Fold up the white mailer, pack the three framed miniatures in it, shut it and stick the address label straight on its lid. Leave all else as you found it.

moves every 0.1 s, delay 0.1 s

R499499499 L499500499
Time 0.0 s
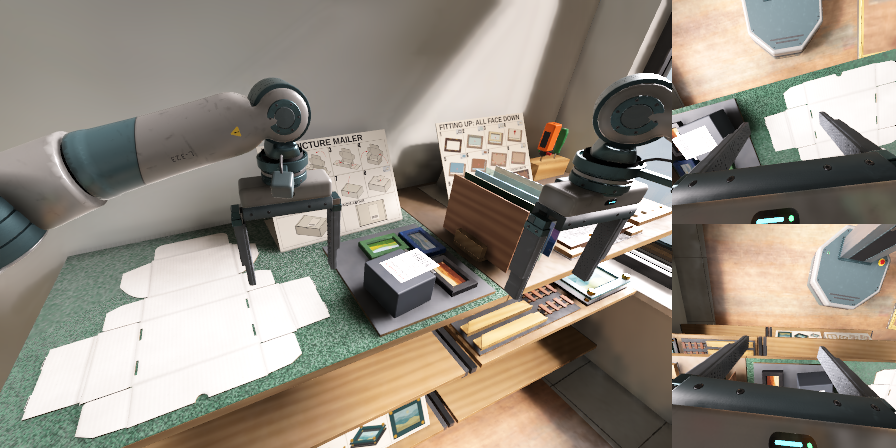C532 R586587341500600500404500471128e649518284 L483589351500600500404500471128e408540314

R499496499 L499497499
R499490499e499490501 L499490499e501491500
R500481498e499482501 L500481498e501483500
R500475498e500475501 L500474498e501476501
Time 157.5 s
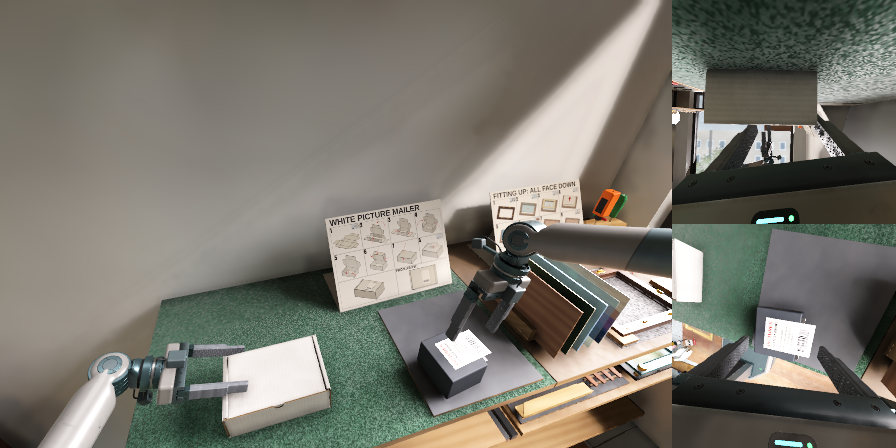C532 R582657371476597490589526537128e643560313 L447671360591532527467515593100e391643257

R494535498
R490528496500499500500
R485519493
R482510492e493502508
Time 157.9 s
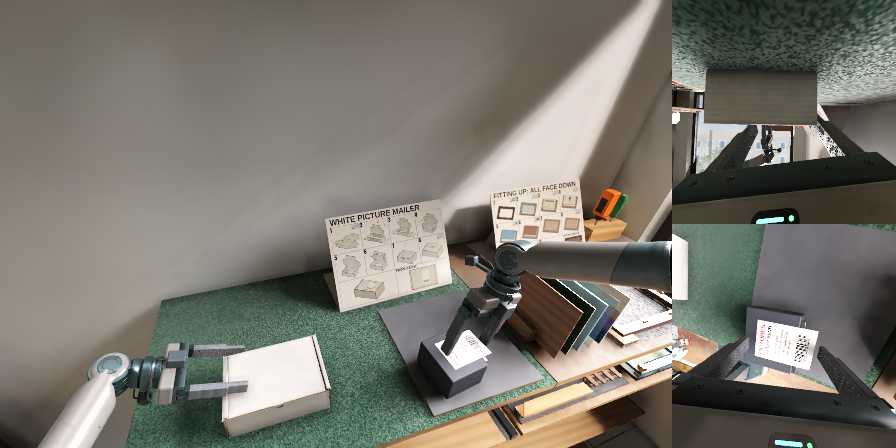C532 R581669371477597489588526539128e640564316 L447671360591532527467516593100e391643257

R486498493e496497505
R490487496
R491480496
R494478497500500500486
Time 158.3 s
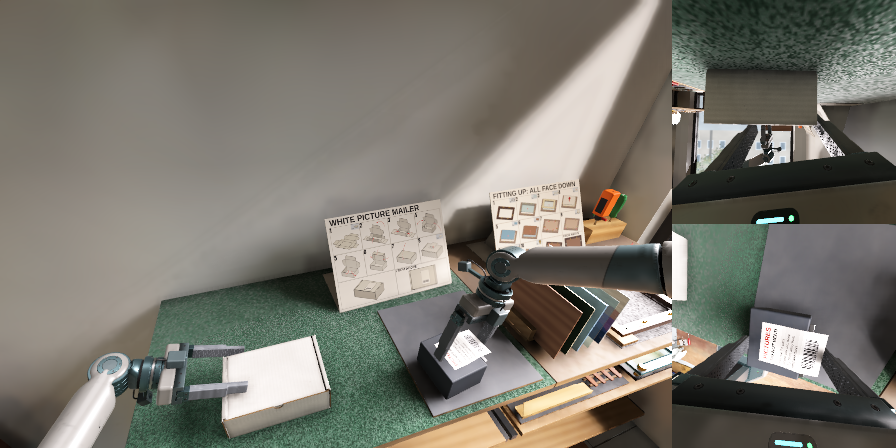C532 R577671370477597490589525539128e638564317 L447671360591532527467516593100e391643257

R497481498501500499500
R500486499501500497476
R505492501502500494500
R508497503503500492476
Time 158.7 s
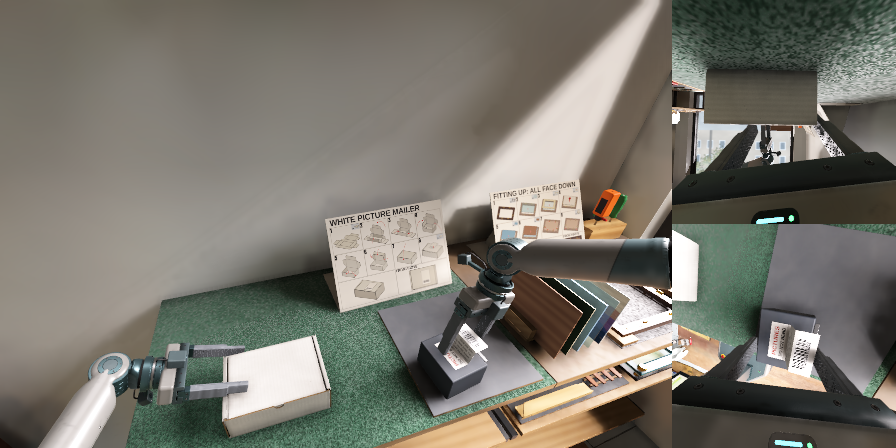C532 R576664369478597490589524539090e640562316 L447671360591532527467515593100e391643257

R512500504504500491500
R513501505504500491476
R513501506504500490500
R513501506504500490476
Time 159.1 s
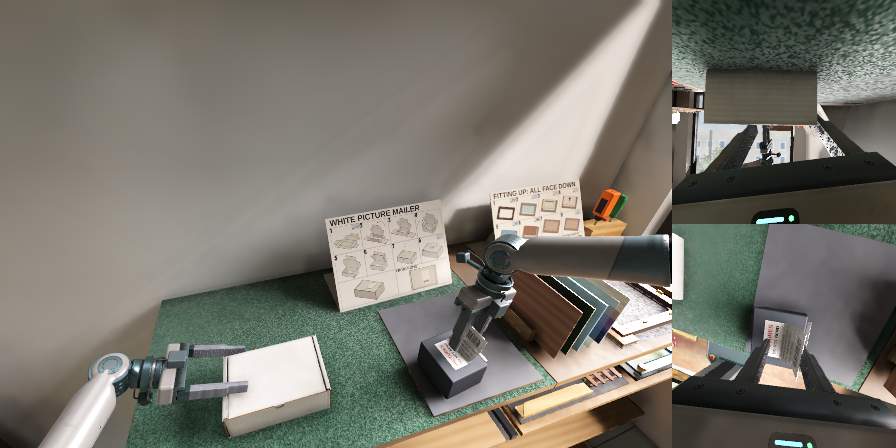C532 R579664370486599494590515540042e640561316 L447671360591532527467516593100e391643257

R513501506505500490500
R513501505505500491500
R509501503
R505500502502500496500
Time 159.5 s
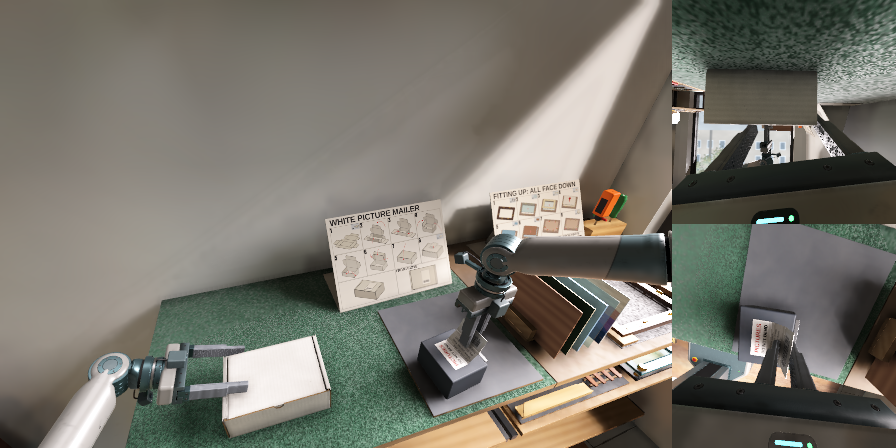C532 R584664372497600499591503540018e639561317 L447671360591532527467516593100e391643257

hold
R500500500500500499491
R499500499
hold
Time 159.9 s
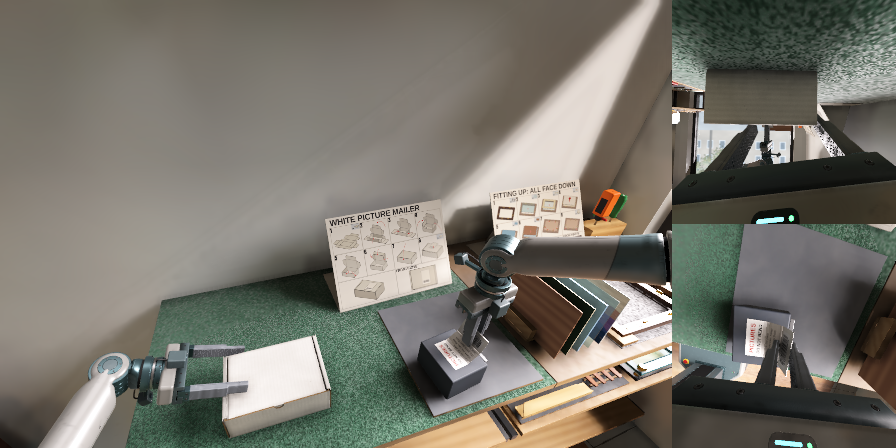C532 R585664373500600500591500540016e639561318 L447671360591532527467516593100e391643257

hold
hold
R499499499500500500495
hold
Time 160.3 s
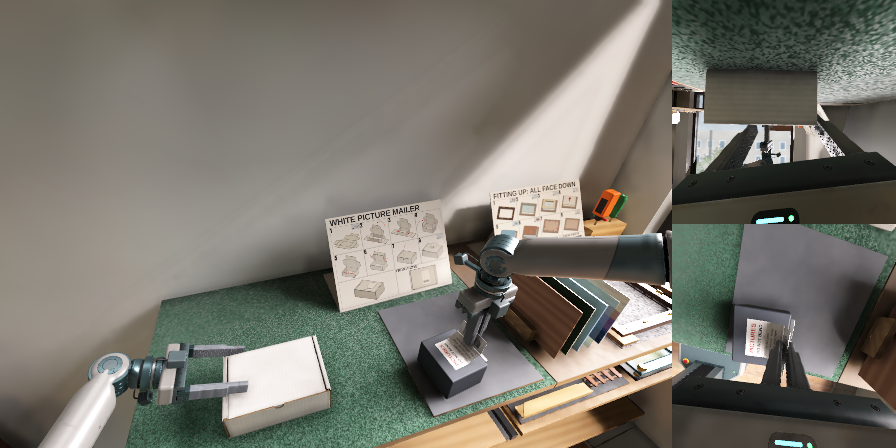C532 R585665373500600500591500540008e639561318 L447671360591532527467516593100e391643257

hold
hold
hold
hold
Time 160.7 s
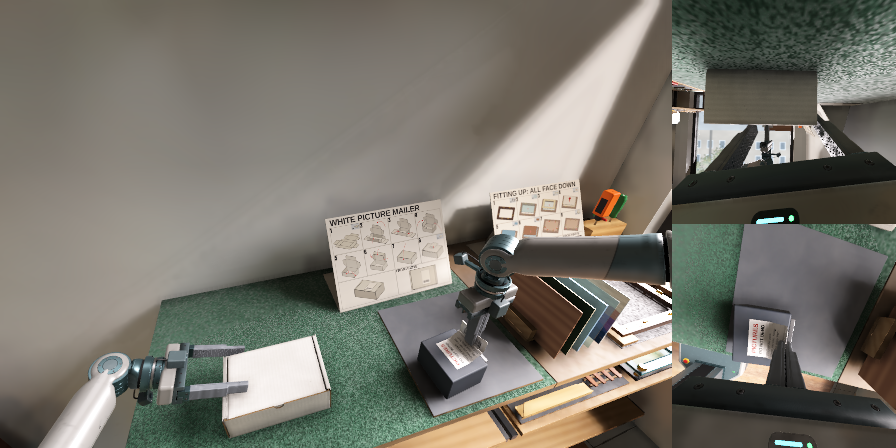C532 R585664373500600500591500540000e639561318 L447671360591532527467516593100e391643257

hold
hold
hold
hold
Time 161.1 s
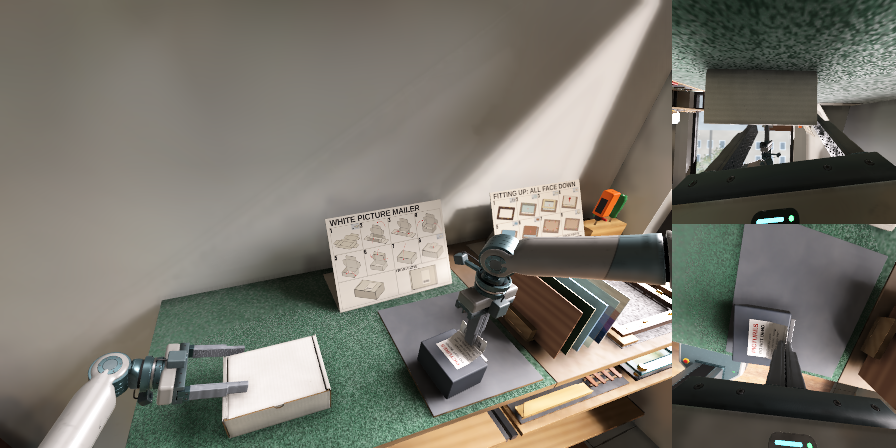C532 R585664373500600500591500541000e639561318 L447671360591532527467516593100e391643257

hold
hold
hold
hold
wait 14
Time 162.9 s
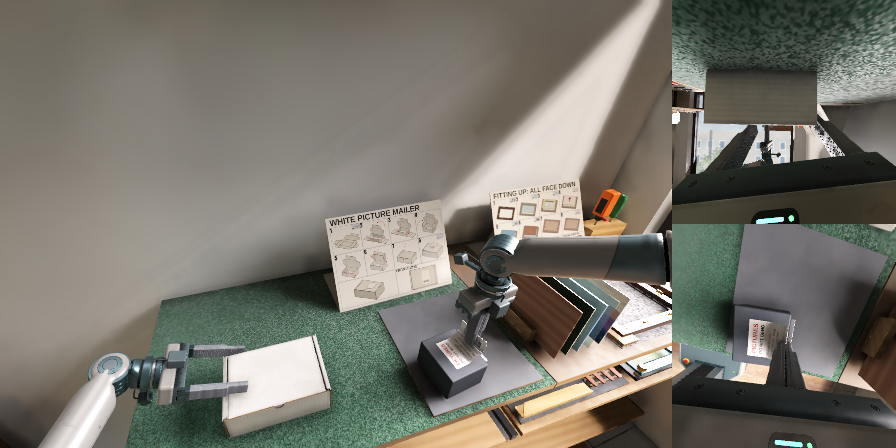C532 R585664373500600500591500541000e639561318 L447671360591532527467516593100e391643257

hold
hold
hold
hold
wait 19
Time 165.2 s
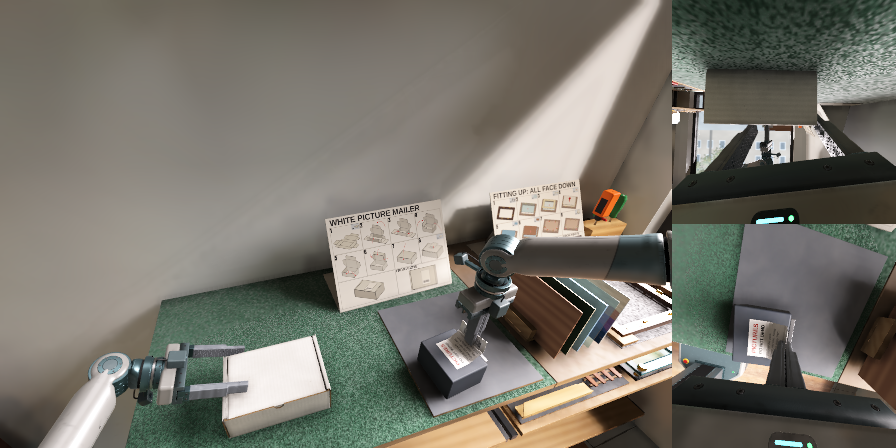C532 R585664373500600500591500541000e639561318 L447671360591532527467516593100e391643257

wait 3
R497491498
R495482497e501491501
R492474496
R490472495
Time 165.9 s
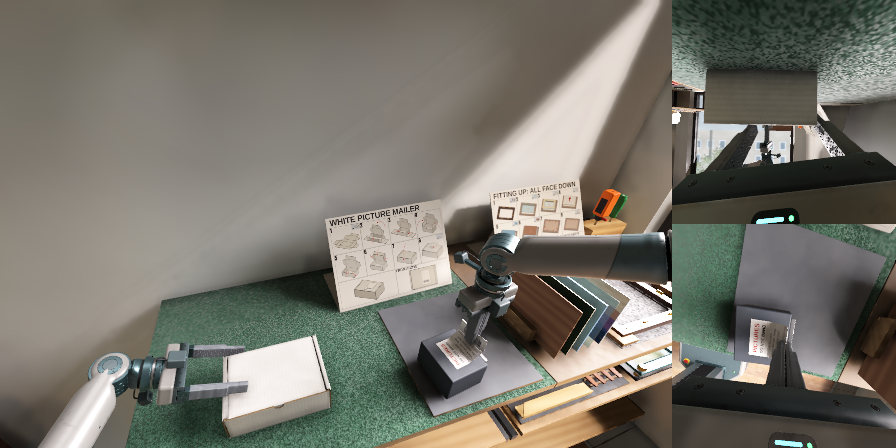C532 R584663373500600500591500541000e639560317 L447671360591532527467516593100e391643257

R488472494
R488472494
R488471494
R488472494
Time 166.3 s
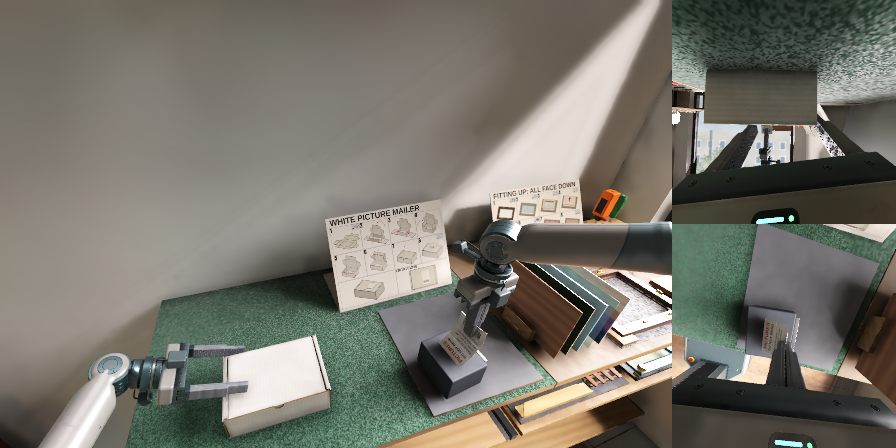C532 R581654371500600500591500540000e640557317 L447671360591532527467515593100e391643257

R482474494500503501500
R474478493499507503500
R459484491499515507500
R446490491498523511500e489497513
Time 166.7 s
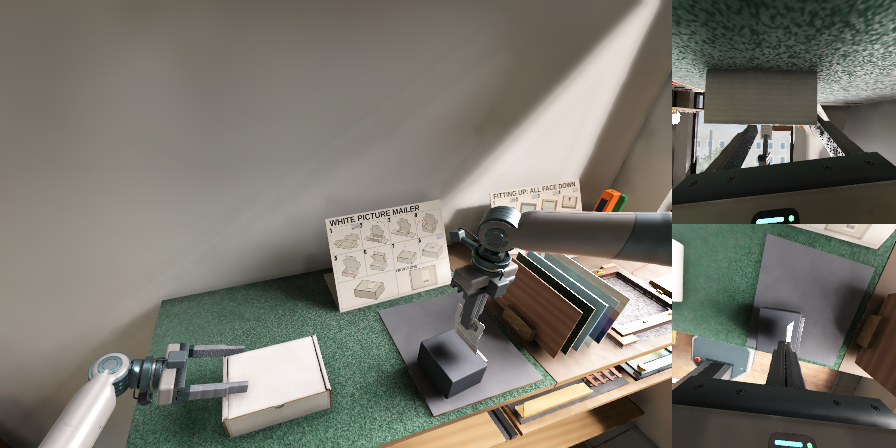C532 R576645370499600500592501538000e639555317 L447671360591532527467515593100e391643257

R435495489498529514500e487498515
R430498489498531515500e483499518
R427499488498532515500
R426500488499532515500 L499509496499500503500
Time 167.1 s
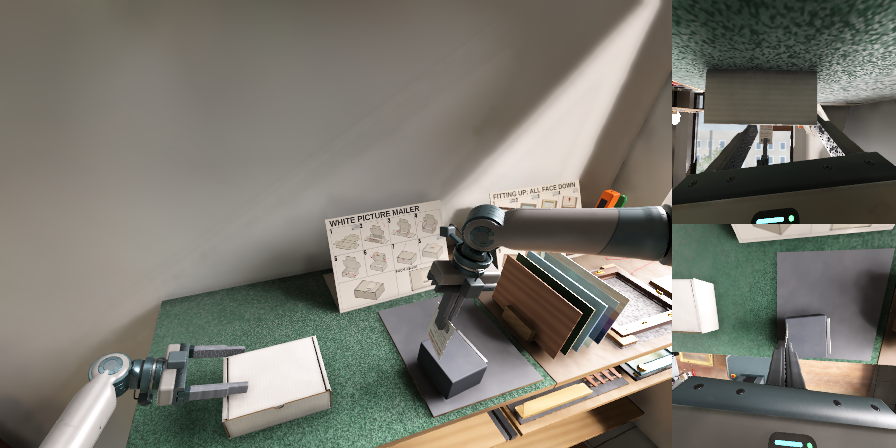C532 R558643367486599501598514511000e636554321 L447672360591532527467515593100e391643257

R427501488501533514500 L500505499490497500500
R427503488503533513500 L500498502481493498500
R426504487504533511500 L498482503482494497500
R427504487504533511500e458511534 L495464503490496499510
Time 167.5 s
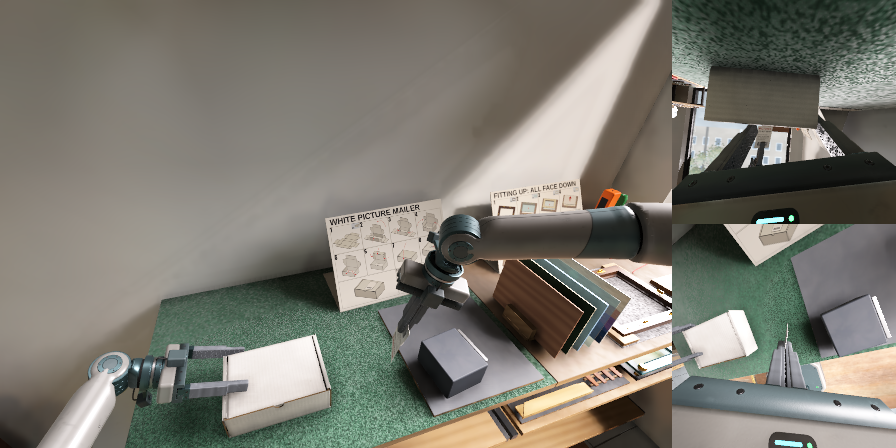C532 R535643364473596509593528476000e629555327 L447672360591533526465525590100e391643257

R427504487505532511500 L494462501499500504500
R430505487507532511500 L497470500505503508494
R434508488512529513500 L503483501508506512500
R438508490517527515500 L507493502510507514471
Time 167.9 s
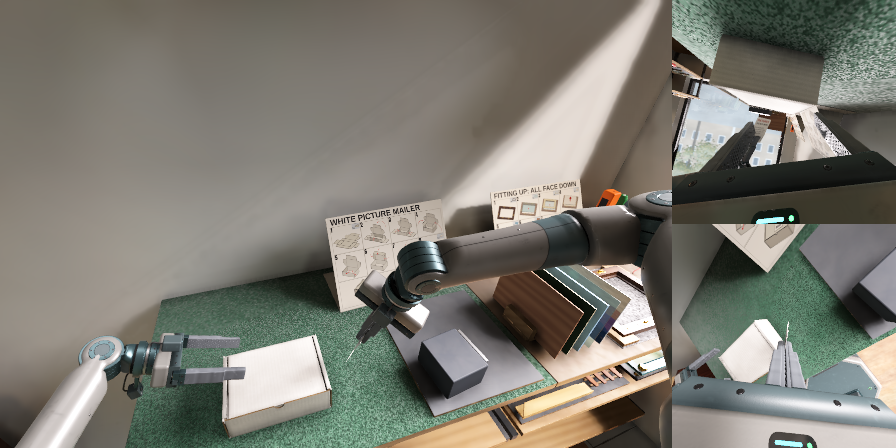C532 R513645360469592524576539448000e615560338 L446662361589537526462530587102e387639258

R441508491521526516500 L509497503511508515500
R442507491523525517500 L510500503511508516470
R442507490523525517500 L510500503511508516500
R443508490524525516500e407576503 L509500503511508516500
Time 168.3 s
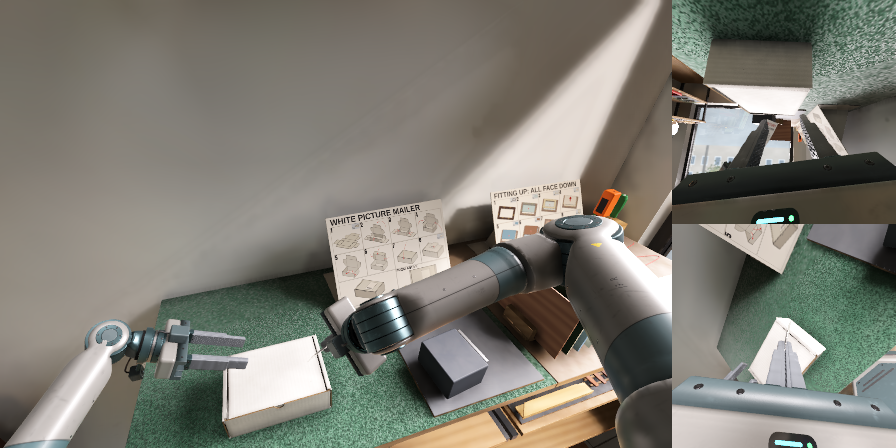C532 R493648357467580550551560439000e595577347 L449660362584548524465514593044e386637261

R443508490524525516500e402573494 L506501501508506511500
R447507490523524515500e404566486
R462505492517517511500 L501500499
R480502494510510506500
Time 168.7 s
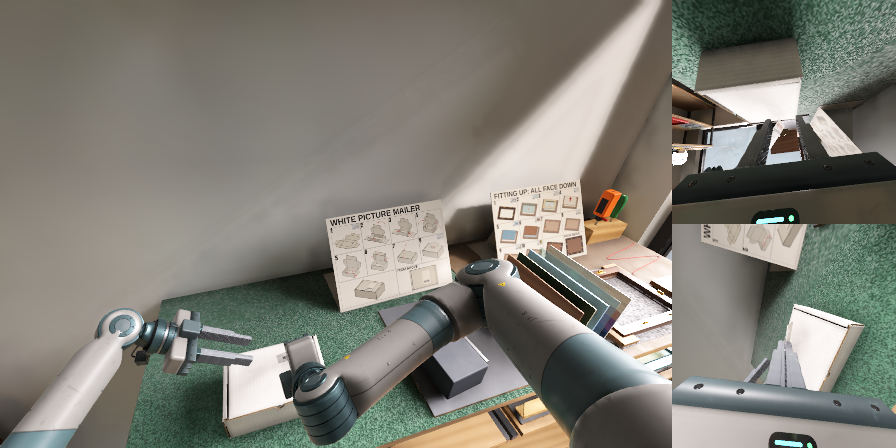C532 R475651354472558576523581446000e566600346 L451660363579557523471501596044e385634263

hold
hold
R502501500
hold
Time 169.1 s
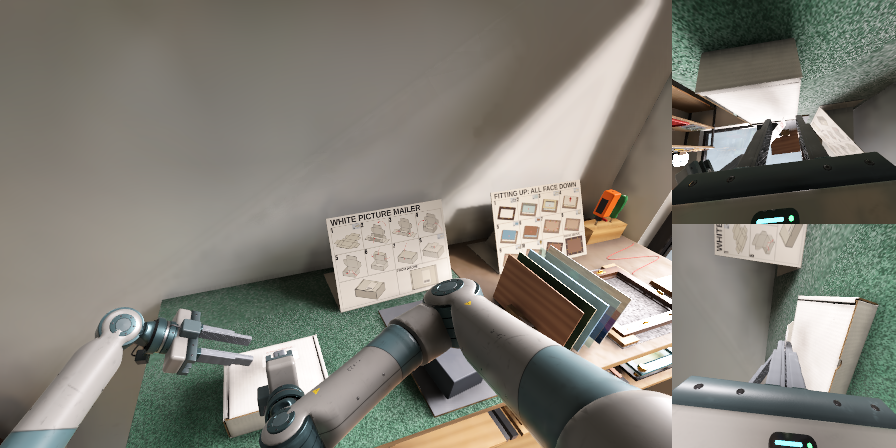C532 R470651353476550583514587452000e556607344 L451660363579557523472500596044e385634264

R500504499 L500500499500500500478
R501511499
R501516499 L501500499500500501462
R501520499
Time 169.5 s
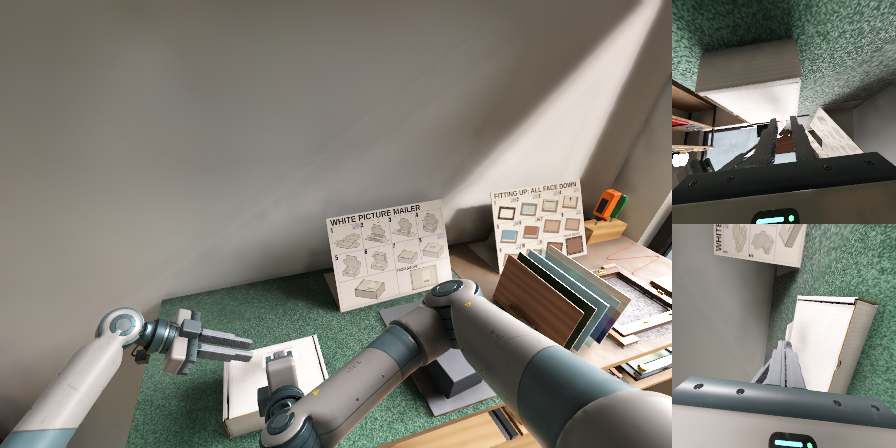C532 R470652353476550583514587452000e556607344 L451660363579557523472500596024e385634264

R501520498 L509501502
R501520497 L521502505
R502519496 L534504509
R502519496e500508495 L542505511
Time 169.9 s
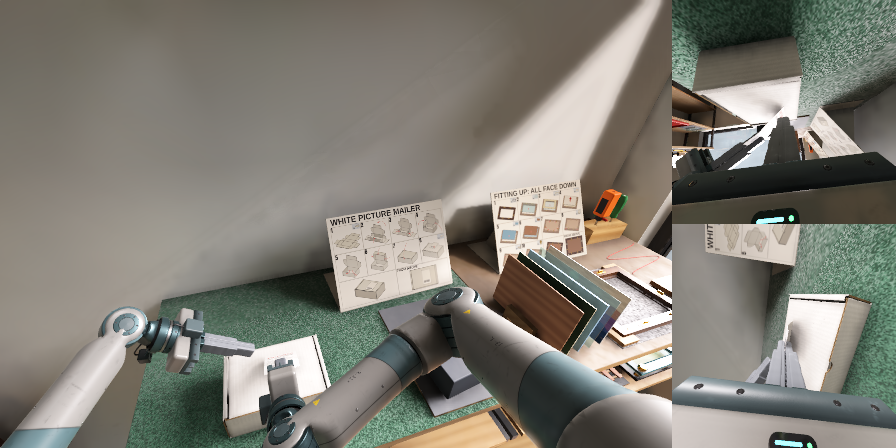C532 R470658353476550583514587452000e557611342 L452660363578558523471500596000e387634265

R502519496e500507495 L540508511
R502520496e500508495 L532513509
R502516495e500507495 L521518505
R501511496 L512520502
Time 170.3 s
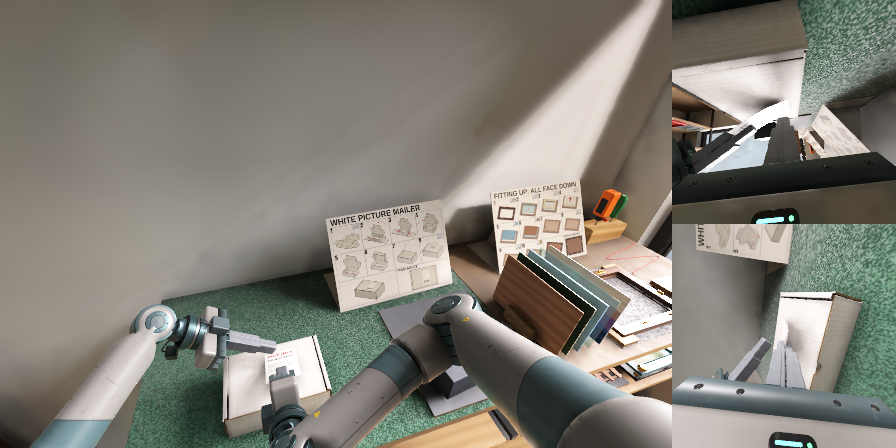C532 R470665352476550583514587452000e557614340 L465663367578558523472500596000e393636269

L505518500
L502514499
L501510499
hold
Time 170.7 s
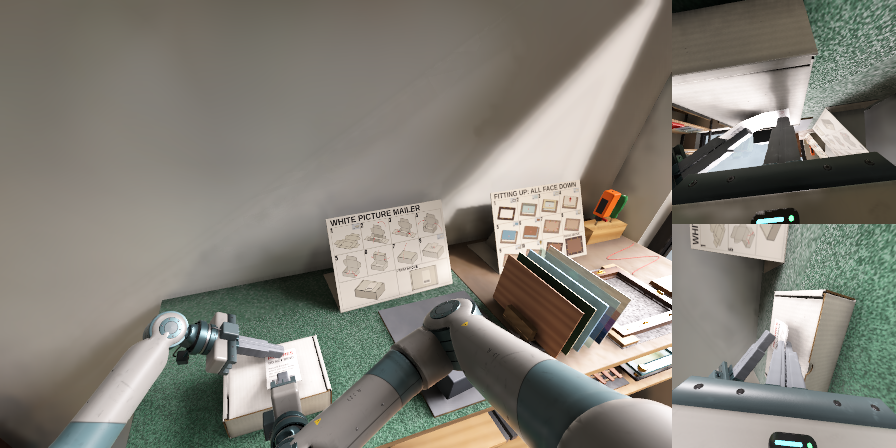C532 R471668351476550583514587452000e557615339 L468669368578558523472500596000e397638269

hold
hold
R500497501
R500495502500500500512
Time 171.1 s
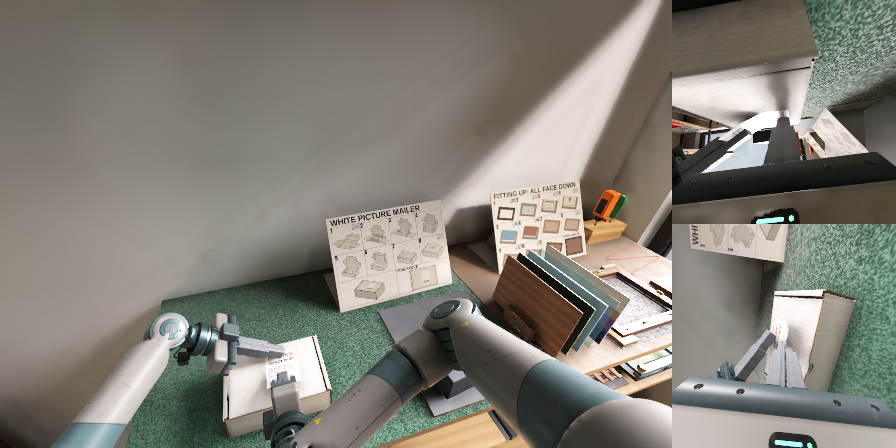C532 R471668352476550583514587452000e557615340 L468669368579557524472500596000e397638269

R500495502
R500497501
hold
R501499498
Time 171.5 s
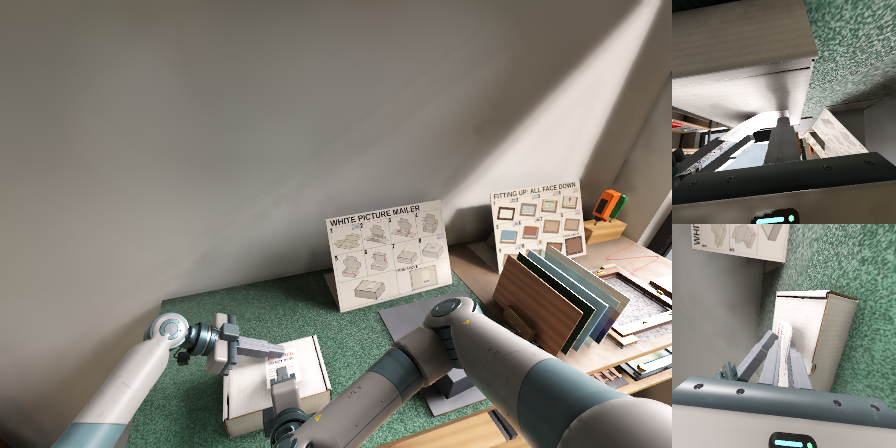C532 R470667352476550583514587452012e557615340 L468669368579557524472500596000e397638270

R503499491
R506499482
R508498475
R508495474
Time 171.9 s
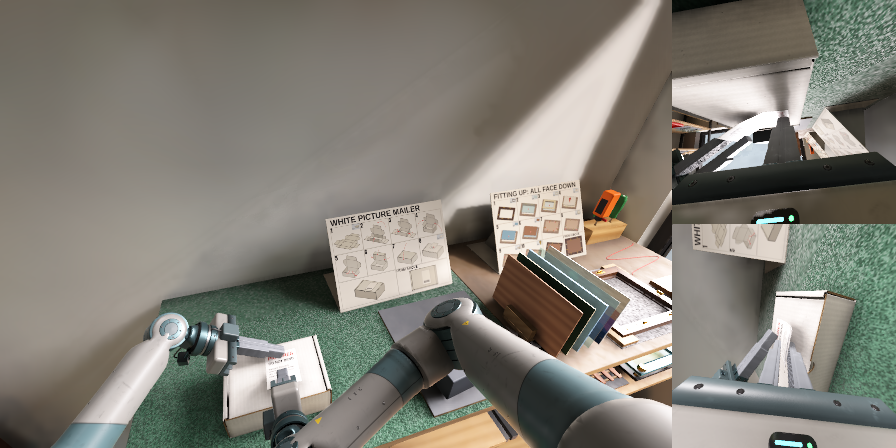C532 R471666350476550583514586452012e557615340 L468669368579557524472500596000e397638270

R505488483499500499500e495500500
R501482497496500499500e498489507
R494485521494501498500e503479513
R489495539493501498500e508477514
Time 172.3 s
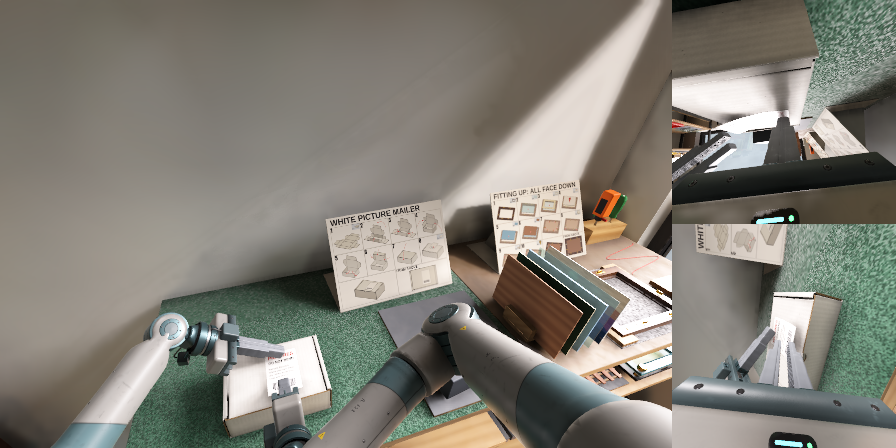C532 R473663344476551582515586451012e556616339 L468669368579557524472500596000e397638270

R487507546494500498500e508481511
R488516542e507488507
R493519528e504497502
R497520515e502503498
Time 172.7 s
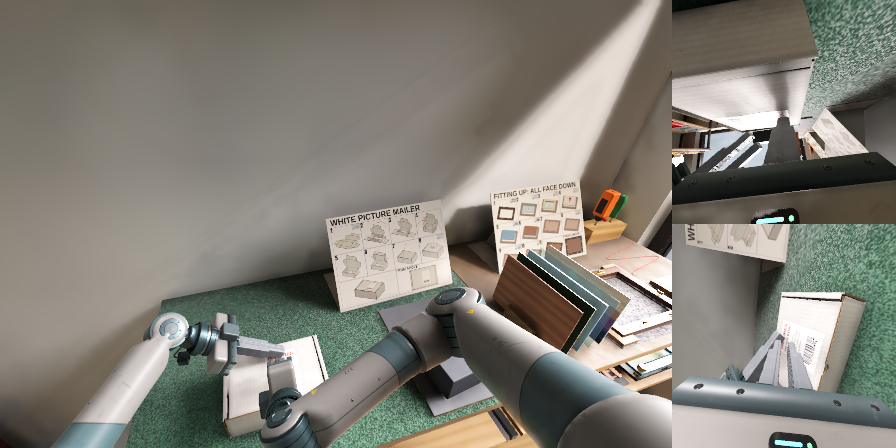C532 R469663357478557579516582445012e558610343 L468669368579557524472500596000e397638270

R499515505
R501509500
R503504491
R505504482500500500500
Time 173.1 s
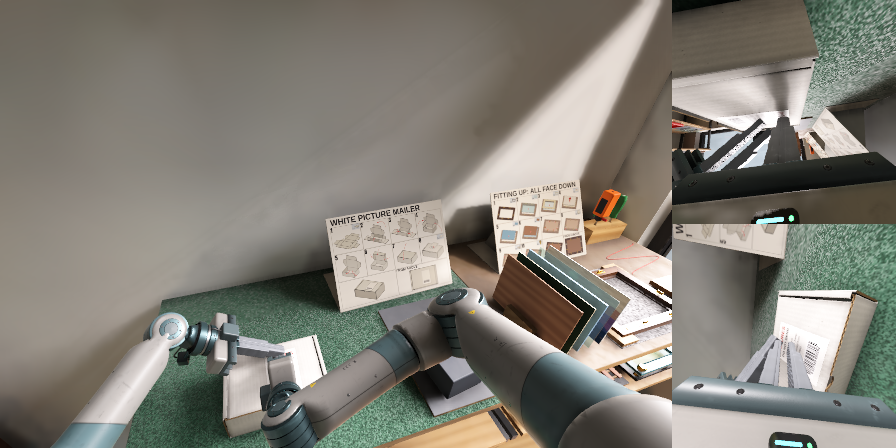C532 R468668361477557579516582445012e558611342 L468669368579557524472500596000e397638270

R508504474
R509505468
R510505467e498511494
R509505468e498510494
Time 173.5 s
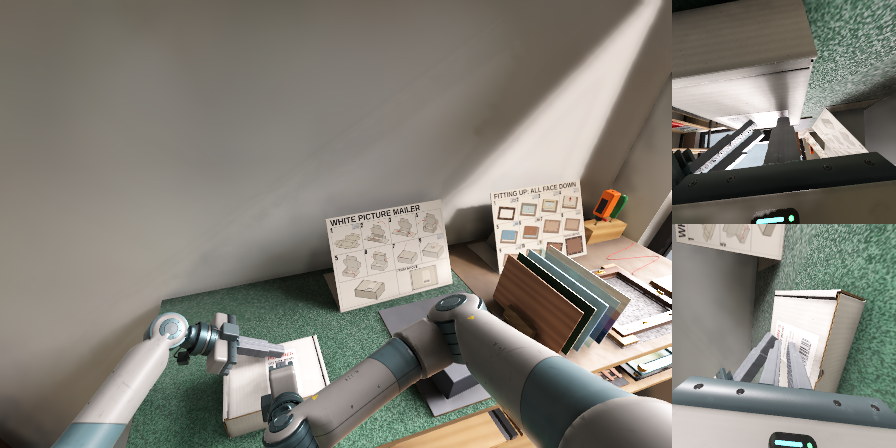C532 R470668355477556580516583446011e558614340 L468669368579557524472500596000e397638269

R507504476
R505504484
R503504491
hold
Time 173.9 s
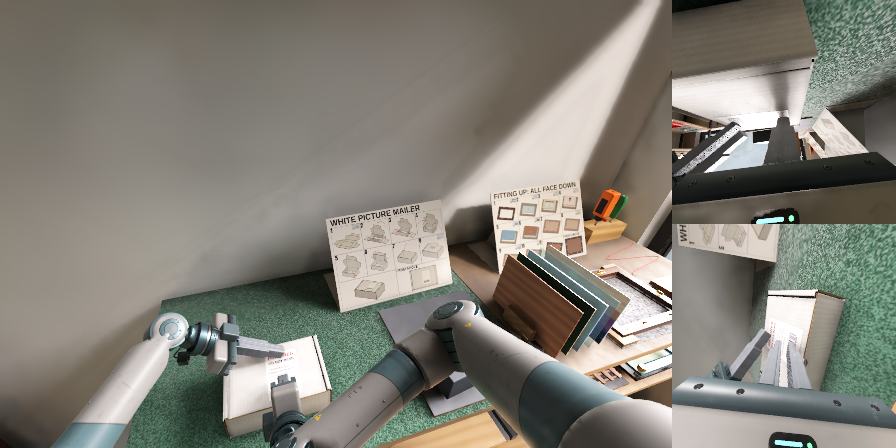C532 R472668349477556580516583446011e558616339 L468669368579557524472500596000e397638270

hold
hold
R507485490497500499500 L491489495
R515469487495500498511 L481473491499500502510
R530461493488500497500e527472515 L467464485499500504509
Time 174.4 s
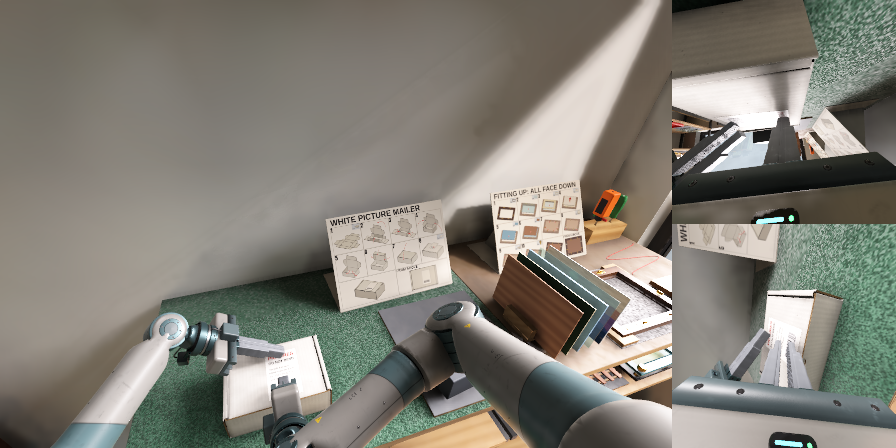C532 R472668347477557579516582446012e558616339 L468669368579557523472500596000e397638269

R545464502481500494509 L456465479498500506507e460479490
R557472511475500492500 L448474474498500508500
R564477515472500491509 L444479472497500509515
R567480517471500492500 L443482471497501510500
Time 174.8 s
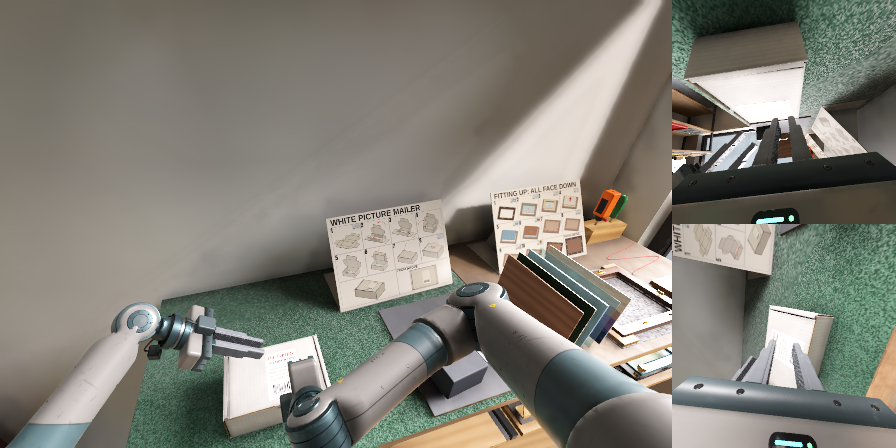C532 R484657347481570568520571433031e570606344 L455658362575562523471500596017e385633266

R568480517470501492510 L442483470497501510508
R568481517470501492500 L441484470497501510500
R563481516471501492500 L441484469497500510509
R545485511479500495500 L441484470496500510500
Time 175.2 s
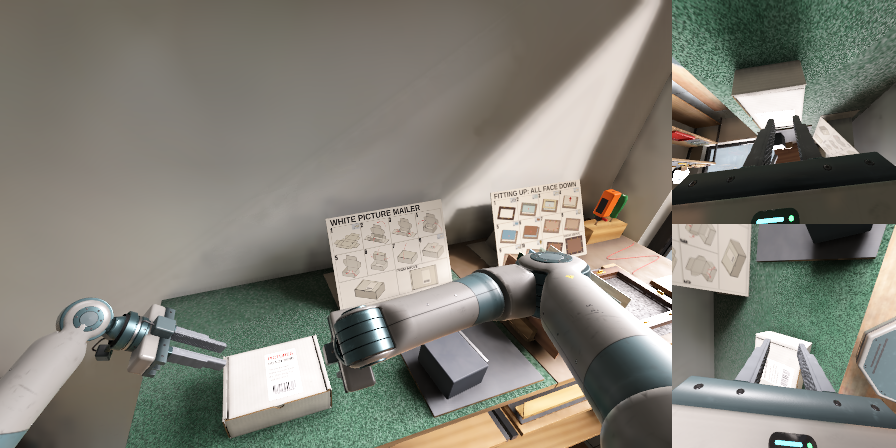C532 R505651353489590542526544414050e595589344 L436653353568570521471499596033e372626258

R525491505 L441484470496500510508
R510496501495500499500 L441484470496500510500
L444485471497501509500
L459489479498501507500
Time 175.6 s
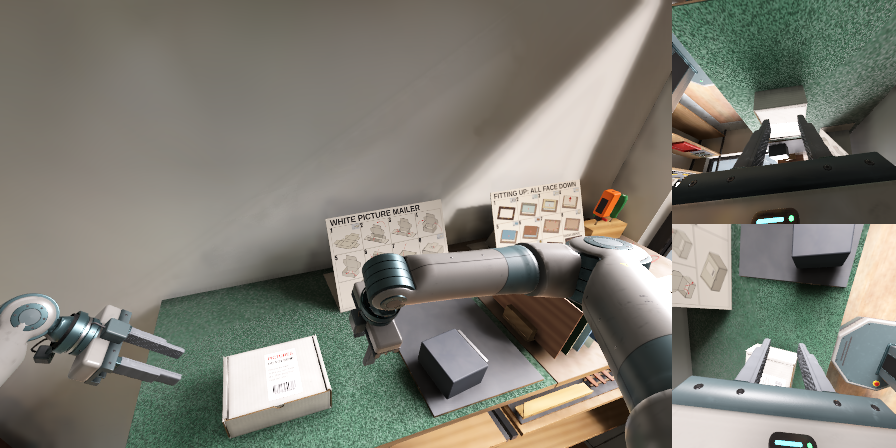C532 R516648356492597525527526407050e606581341 L417648344560578518471500596050e361618251

L477494488
hold
hold
hold
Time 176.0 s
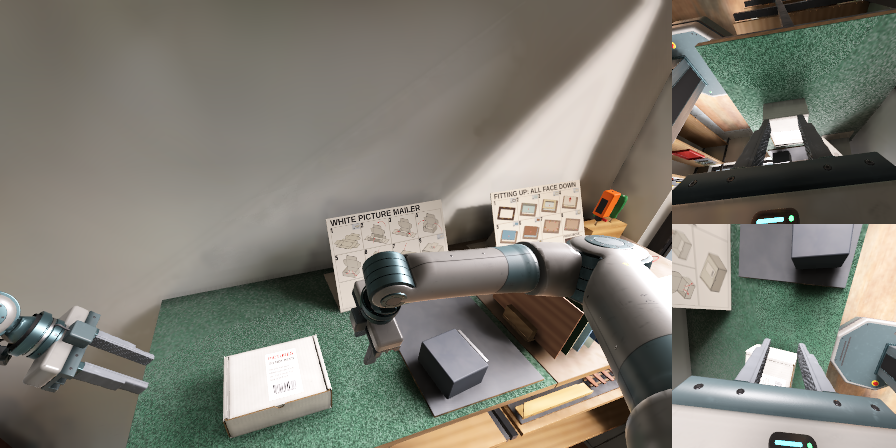C532 R517647356493597525527526407050e606581341 L407645339555582517472500596050e356613247

hold
R500500498
hold
R501501498 L500500498
R502501498
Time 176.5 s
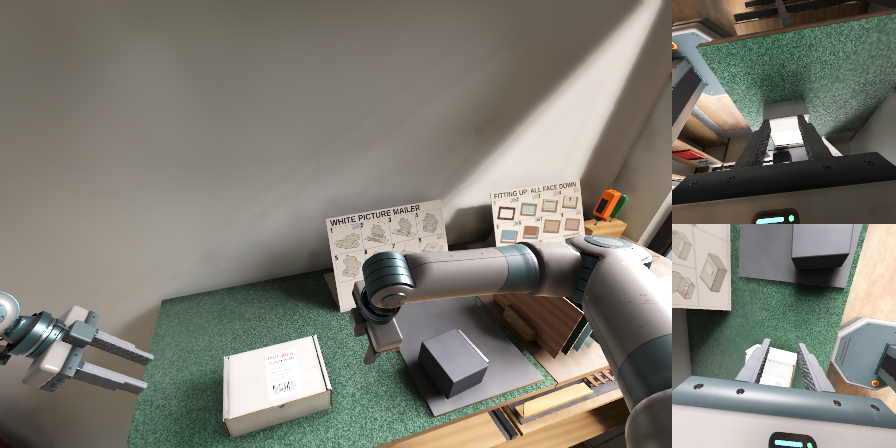C532 R517647356493597525527526407050e606581341 L407645339555582516472500596050e356613247

hold
hold
hold
hold
